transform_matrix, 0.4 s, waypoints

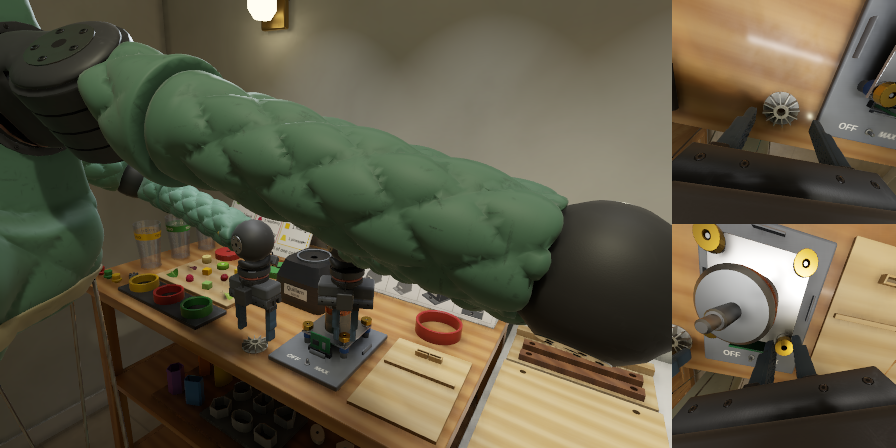R 387 -493 72, 1 0 -100, 16 -99 1, 23. L 381 -291 47, 0 -1 -100, -29 -96 1, 74. Base. Camera -314 -654 524, 93 25 -28, 27 -96 3
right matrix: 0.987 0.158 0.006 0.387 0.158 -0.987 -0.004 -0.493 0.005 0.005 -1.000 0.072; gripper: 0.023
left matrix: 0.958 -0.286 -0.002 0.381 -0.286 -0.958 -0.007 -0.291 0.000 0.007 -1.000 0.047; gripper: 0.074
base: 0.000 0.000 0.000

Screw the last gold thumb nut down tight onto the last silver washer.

right matrix: 0.988 0.157 0.004 0.387 0.157 -0.988 -0.003 -0.492 0.004 0.004 -1.000 0.070; gripper: 0.017
left matrix: 0.958 -0.286 -0.002 0.380 -0.286 -0.958 -0.006 -0.291 0.000 0.007 -1.000 0.047
